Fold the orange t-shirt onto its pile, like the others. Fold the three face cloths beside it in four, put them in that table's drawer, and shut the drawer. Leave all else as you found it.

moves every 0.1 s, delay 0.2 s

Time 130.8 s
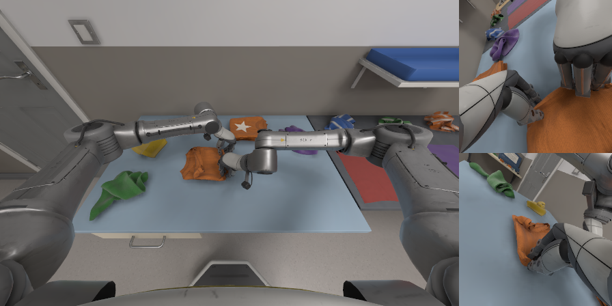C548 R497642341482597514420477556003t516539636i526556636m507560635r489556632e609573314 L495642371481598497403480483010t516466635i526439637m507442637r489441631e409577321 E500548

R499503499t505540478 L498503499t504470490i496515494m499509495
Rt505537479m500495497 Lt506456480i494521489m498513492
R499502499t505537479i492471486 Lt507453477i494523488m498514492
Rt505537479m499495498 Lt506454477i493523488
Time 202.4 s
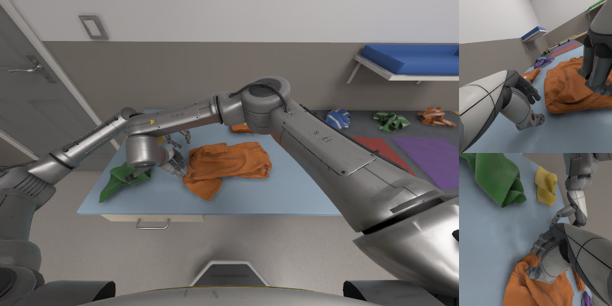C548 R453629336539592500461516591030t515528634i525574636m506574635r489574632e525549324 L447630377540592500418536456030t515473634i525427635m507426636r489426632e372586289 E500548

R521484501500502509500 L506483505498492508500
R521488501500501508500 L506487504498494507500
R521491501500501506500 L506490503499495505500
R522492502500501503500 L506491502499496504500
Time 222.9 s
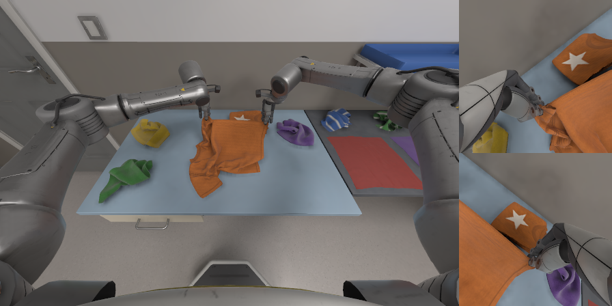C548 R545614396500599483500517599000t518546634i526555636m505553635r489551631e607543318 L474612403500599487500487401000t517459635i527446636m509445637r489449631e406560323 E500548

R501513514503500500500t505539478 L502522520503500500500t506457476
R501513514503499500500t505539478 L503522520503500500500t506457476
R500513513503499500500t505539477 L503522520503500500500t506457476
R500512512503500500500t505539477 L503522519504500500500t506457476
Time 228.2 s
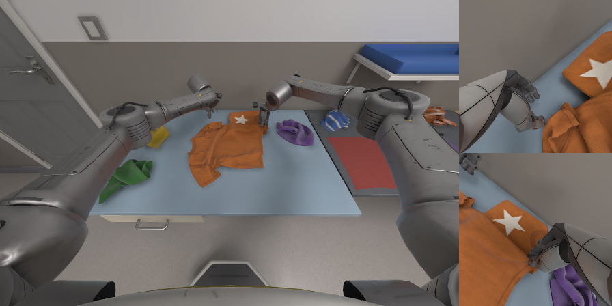C548 R546630412500600493500507600000t518546634i526555636m505553635r489551631e598556322 L474625432499600500489500401040t514477634i525421635m506421635r488421631e429568328 E500548

Rt505539477 L476484488500508500500
Rt505539477 L475485487499508499500
Rt505539477 L478488487499506499500
Rt505539477 L484492488500504500500
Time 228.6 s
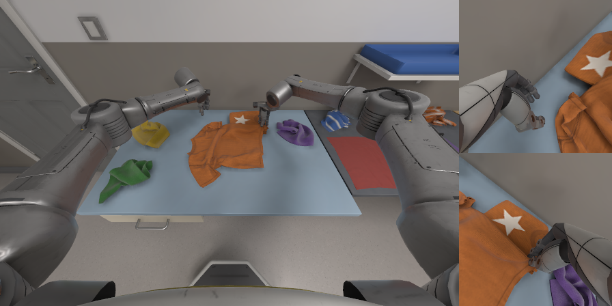C548 R546630412500600493500507600000t518546634i526555636m505553635r489551631e598556322 L465618428499600500477500403040t514477634i525421635m506421635r488421631e415565325 E500548

Rt505539477 L492496493500502500500
Rt505539477 L497498497
R500499499t505539477
Rt505539477
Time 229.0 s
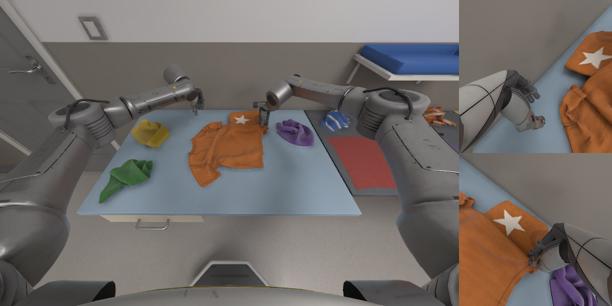C548 R546630412500600493500507600000t518546634i526555636m505553635r489551631e598556322 L461617426500600500474500404040t514477634i525421635m506421635r488421631e409564323 E500548

Rt505539477
Rt505539477 L500499498
Rt505539477 Lt500499500i500501500m500502500r500502500
Rt505539477 L501500499500497500500t501495500i500504500m500505500r500505500
Rt505539477 L503500500499493500500i500504500m500505500r500505500e510498503
Rt505539477 L505503500499488500500t501496500i500504500m500505500r500504500
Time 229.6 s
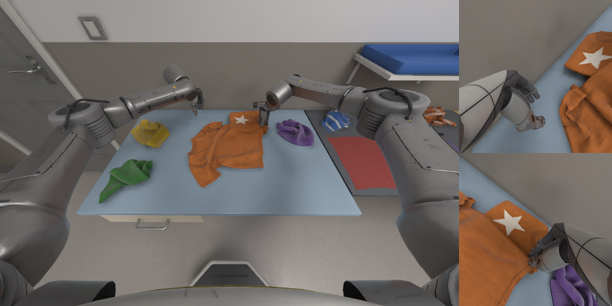C548 R546630412500600493500507600000t518546634i526555636m505553635r489551631e598556322 L460617426500600500474500403039t514477634i525422635m506422635r489422631e409564323 E500548

Rt505539477 L506504500499485500500t500497500i500501500m500501500
Rt505539477 L506508499499484500500t501485496i499508498m500504498
Rt505539477 L506510499499484500500t500499500i500502500m500501500
Rt505539477 L506513499499485500500t500493498i500504499m500503499
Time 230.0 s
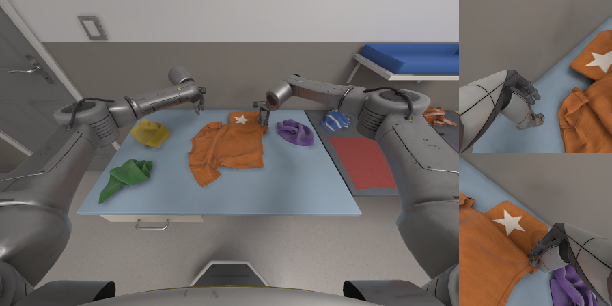C548 R546630412500600493500507600000t518546634i526555636m505553635r489551631e598555322 L462618426500600499489499401029t515472634i525426635m506427635r489427631e413564324 E500548

Rt505539477 L506514499499485500500t499507502i501497501m500499501
Rt505539477 L506515499499484500500i500499501
Rt505539477 L506516499499484500500i500498501
Rt505539477 L505517498499484500500
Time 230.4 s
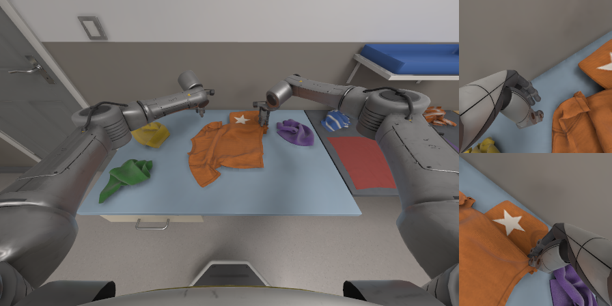C548 R546630412500600493500507600000t518546634i526555636m505553635r489551631e598555322 L465624426501600497515496401022t516467633i525429635m506429635r489427631e421569326 E500548

Rt505539477 L505518498499485501500
Rt505539477 L506521498499489501500
Rt505539477 L506523497500493500500
Rt505539477 L505522497500495500500
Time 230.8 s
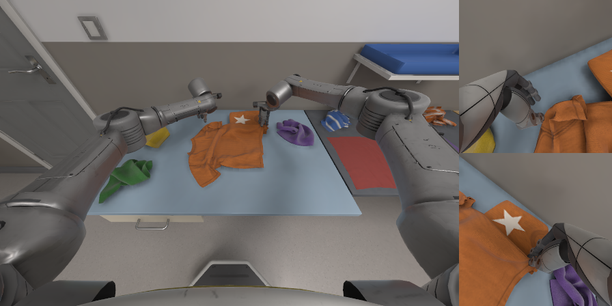C548 R546630412500600493500507600000t518546634i526555636m505553635r489551631e598555322 L468632426502600495537495407027t515471634i525428635m506428635r489427631e431573327 E500548

Rt505539477 L503517497501496500500e517507501
Rt505539477 L501509498e511503500
Rt505539477
Rt505539477
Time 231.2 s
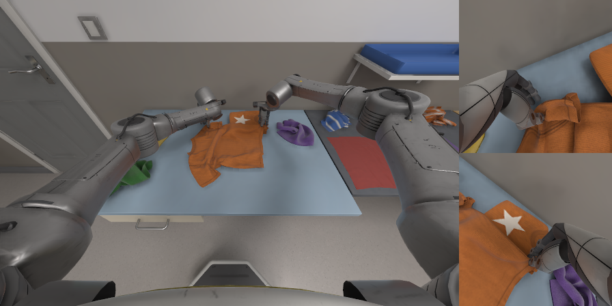C548 R546630412500600493500507600000t518546634i526555636m505553635r489551631e597555322 L469641426502600495543495410027t515471634i525428635m506428635r489427631e435576326 E500548

Rt505539477
Rt505539477
Rt505539477
Rt505539477
Rt505539477 L500500498
Rt505539477
Rt505539477 L500500497
Rt505539477 L499500498
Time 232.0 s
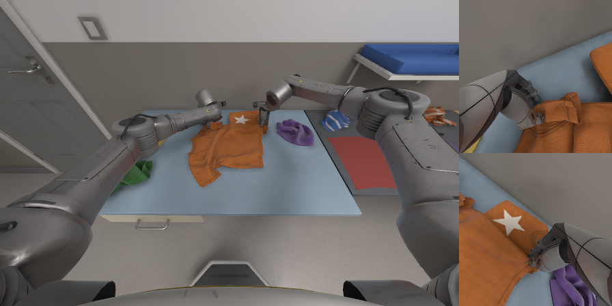C548 R546630412500600493500507600000t518546634i526555636m505553635r489551631e598555322 L469641426502600496543495410027t515471634i525428635m506428635r489427631e435577326 E500548

Rt505539477 L499501498
Rt505539477
Rt505539477
Rt505539477 L499500498
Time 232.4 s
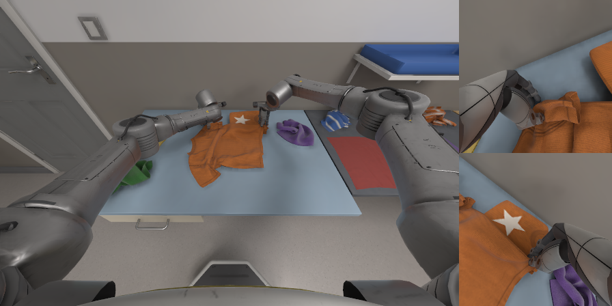C548 R546630412500600493500507600000t518546634i526555636m505553635r489551631e598555322 L470642426502600496543495410027t515471634i525428635m506428635r489427631e435577326 E500548

Rt505539477 L499501498
Rt505539477
Rt505539477
Rt505539477 L500500498
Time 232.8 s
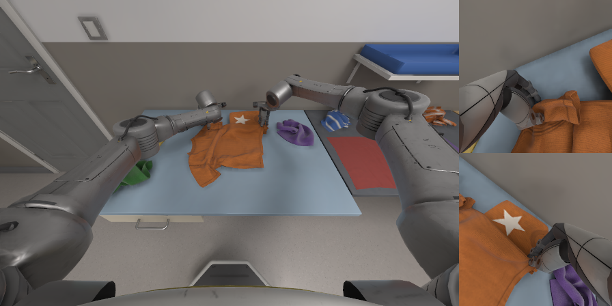C548 R546630412500600493500507600000t518546634i526555636m505553635r489551631e598555322 L469643426502600496543495410027t515471634i525428635m506428635r489427631e436577326 E500548

Rt505539477
Rt505539477
Rt505539477
Rt505539477
Rt505539477 Lt500498500i500502500m500502500r500502500
Rt505539477 L499499497t501495500i500505500m500505500r500505500
Rt505539477 L500499496t501495500r500505500
Rt505539477 L501499495t501495500i500505500m500505500r500505500
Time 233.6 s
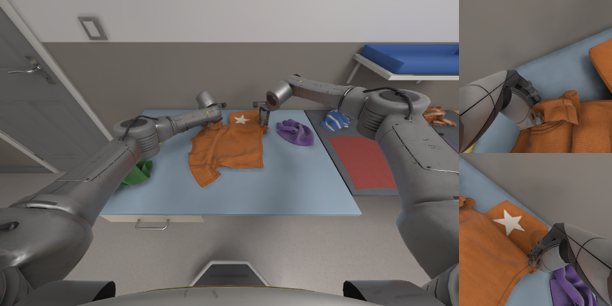C548 R546630412500600493500507600000t518546634i526555636m505553635r489551631e598555322 L470643426502600496543495410025t515470634i525429635m506429635r489428631e435578326 E500548

Rt505539477 L501499495t501496500i500505500m500505500r500505500
Rt505539477 L500499496t501496500i500505500m500505500r500505500
Rt505539477 L501500496t501496500i500505500m500505500r500505500
Rt505539477 L501501495t501496500i500505500m500505500r500505500
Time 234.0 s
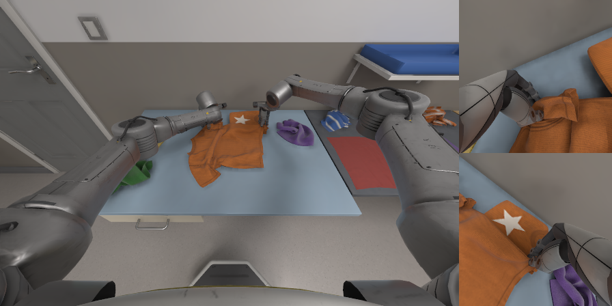C548 R546630412500600493500507600000t518546634i526555636m505553635r489551631e598556322 L470643425502600496543495410012t516464634i525435636m506436635r489435631e434578326 E500548

Rt505539477 L501502495t501496500i500505500m500505500r500505500
Rt505539477 Li500506500m500505500r500506500
Rt505539477 Lt500497501i500506500m500505500r500506500
Rt505539477 Lt501496500i500507499m500505500r500506500
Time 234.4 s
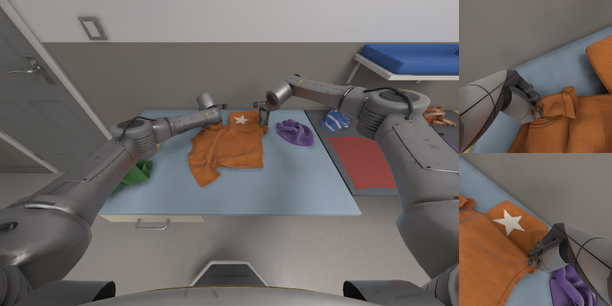C548 R546630412500600493500507600000t518546634i526555636m505553635r489551631e597556323 L470643424502600496543495410003t517460634i525440636m506441636r489440632e433578326 E500548

Rt505539477 L500503498t501495500i500507498m500506499r500505500
Rt505539477 Lt501490497i499508497m500504498
Rt505539477 Lt503474489i496516493m500508495
Rt505539477 L499502498t505460480i493524489m499513493
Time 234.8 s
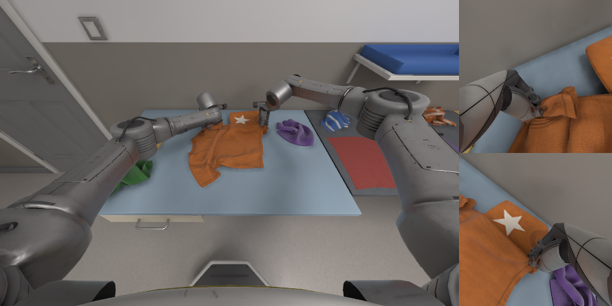C548 R546630412500600493500507600000t518546634i526555636m505553635r489551631e597556323 L470643424502600496543495410000t517459635i526444636m506444637r489447632e434578326 E500548

Rt505539477 Lt506456476i491526487m499515492
Rt505539477 L499502498t506457476
Rt505539477 Lt506457476
Rt505539477 Lt506457476
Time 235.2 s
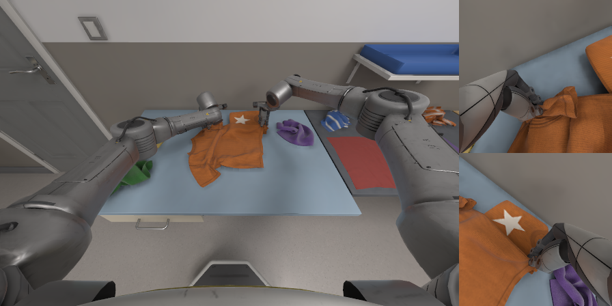C548 R546630412500600493500507600000t518546634i526555636m505553635r489551631e597556323 L471643424502600496543495410000t517458635i527445636m504447635r489449632e433578326 E500548

Rt505539477 Lt506457476
Rt505539477 Lt506457476
Rt505539477 Lt506457476
Rt505539477 L499501498t506457476
R499497499t505539477 L498494498499502500500t506457476
R499495499t505539477 L497486497499505500500t506457476
R500492498499501499500t505539477 L496476496499508500500t506457476
R500489497t505539477 L495469494499510500500t506457476
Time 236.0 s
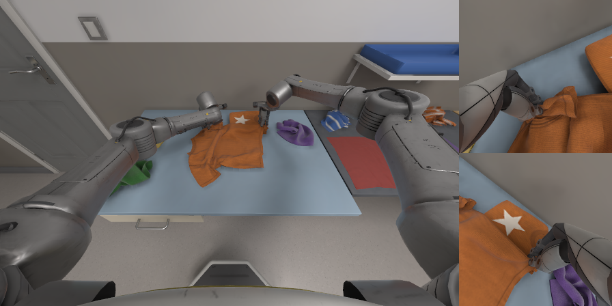C548 R546629412500600493500507600000t518546634i526555636m505553635r489551631e597555322 L470642423502600495541494409000t517457635i527445636m504447635r489449632e431577326 E500548

R499486496t505539478 L495466493499510499500t506457476
R499486496499500500500t505539478 L495467492499509499500t506457476
R500484495t505539477 L495469490498508499500t506457476e484481501
R500481494498500500500t505539477 L494470489498506500500t506458476e485481500
